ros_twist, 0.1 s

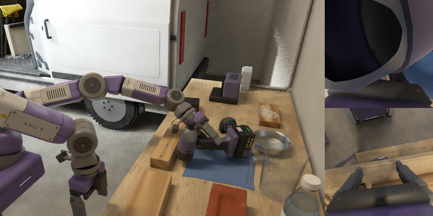R 469 25 51, 0 0 -100, 0 100 0, 94. L 750 390 77, 80 -29 -53, -36 48 -80, 54. Camera 807 -392 607, -28 85 -45, 95 32 1

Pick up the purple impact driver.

right_twist: {linear: {x: 0.000, y: 0.000, z: 0.000}, angular: {x: 0.00, y: 0.00, z: 0.00}}
right_gripper: {position: 0.094}
left_twist: {linear: {x: -0.010, y: -0.024, z: -0.005}, angular: {x: -0.03, y: 0.00, z: 0.39}}
left_gripper: {position: 0.044}
